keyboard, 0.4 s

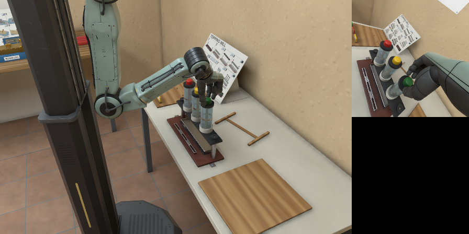R 118 622 1008, 3 100 4, 55 -5 84, 39, tips 19 27 149, 31 85 150, 8 86 150, -13 49 75. Base. Camera 898, -1 58 82, 100 2 0

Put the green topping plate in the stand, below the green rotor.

> r12 x1 ring 0 0 1
